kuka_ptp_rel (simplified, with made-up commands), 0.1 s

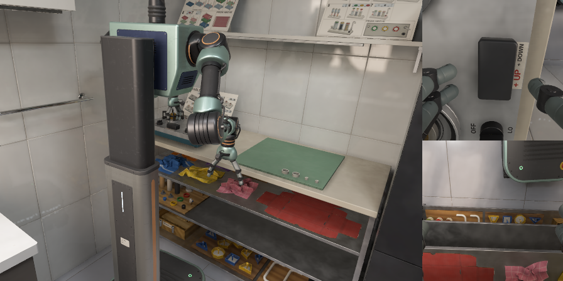R joints -52 19 135 12 -81 -76, 153 -276 867, 0 0 -100, 0 100 0, 126, tips 0 -75 146, 12 74 147, -12 74 147. L joints 36 9 59 7 -95 -10, 601 321 913, 1 0 -100, -100 10 -1, 71, tips 0 45 146, 12 -43 147, -12 -43 147. Torso joints 837. Base. Camera -880 -756 1446, 83 45 -34, 49 -87 5

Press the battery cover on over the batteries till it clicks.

L: PTP_REL {A1 0.47, A2 0.25, A3 2.85, A4 0.25, A5 -3.31, A6 0.28}
L: GRIP(71.4)
